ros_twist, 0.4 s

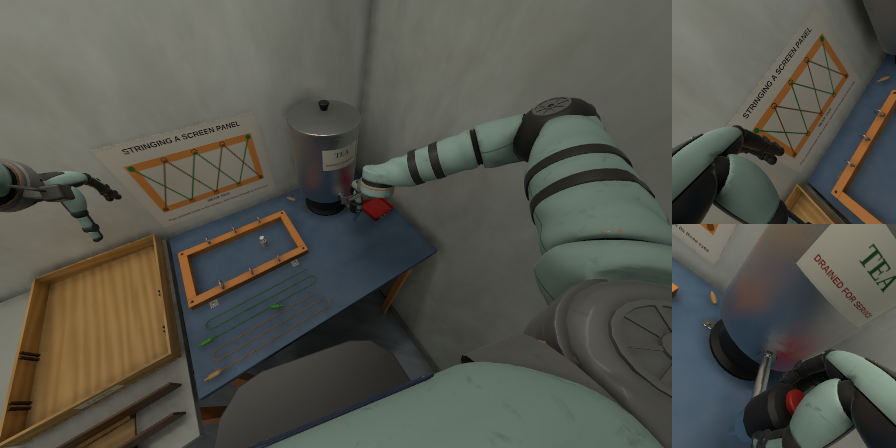R 537 -238 156, 0 -1 -100, 99 -12 1, 35, tips 14 14 105, 20 62 105, 5 62 105. L 469 291 356, 0 0 -100, -100 0 0, 81, tips 13 10 103, 18 -89 104, 3 -90 105. Head -17 49. Camera 93 -24 670, 59 -20 -79, -30 -95 2

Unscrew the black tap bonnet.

right_twist: {linear: {x: -0.004, y: 0.004, z: -0.002}, angular: {x: 0.01, y: 0.03, z: 1.44}}
right_gripper: {position: 0.021}
right_thumb: {thumb_x: 0.000, thumb_y: 0.000, thumb_z: 0.000}
right_index: {index_x: 0.000, index_y: 0.000, index_z: 0.000}
right_middle: {middle_x: 0.000, middle_y: 0.000, middle_z: 0.000}
left_twist: {linear: {x: 0.000, y: 0.000, z: 0.000}, angular: {x: 0.00, y: 0.00, z: 0.00}}
left_gripper: {position: 0.081}
left_thumb: {thumb_x: 0.000, thumb_y: 0.000, thumb_z: 0.000}
left_index: {index_x: 0.000, index_y: 0.000, index_z: 0.000}
left_middle: {middle_x: 0.000, middle_y: 0.000, middle_z: 0.000}
head: {pan: 0.00, tilt: 0.00}
